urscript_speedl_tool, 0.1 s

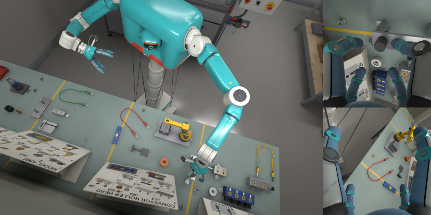R -247 758 636, 84 51 -17, -22 3 -98, 126, tips 0 -73 123, 72 0 123, 0 72 123, -72 0 123. L 262 917 59, 0 95 -31, -47 28 84, 61, tips 0 37 123, 37 0 123, 0 -37 123, -37 0 123. Base. Camera 1080, 8 90 43, 100 -9 0

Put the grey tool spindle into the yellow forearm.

speedl(in_tool([0.000, 0.000, 0.000, 0.00, 0.00, 0.00]), a=5) # right
rq_move(0) # right
set_thumb([0.000, 0.000, 0.000]) # right
set_index([0.000, 0.000, 0.000]) # right
set_middle([0.000, 0.000, 0.000]) # right
set_ring([0.000, 0.000, 0.000]) # right
speedl(in_tool([0.000, 0.000, 0.000, 0.00, 0.00, 0.00]), a=5) # left
rq_move(132) # left
set_thumb([0.000, 0.000, 0.000]) # left
set_index([0.000, 0.000, 0.000]) # left
set_middle([0.000, 0.000, 0.000]) # left
set_ring([0.000, 0.000, 0.000]) # left
set_base([0.000, 0.000, 0.00])
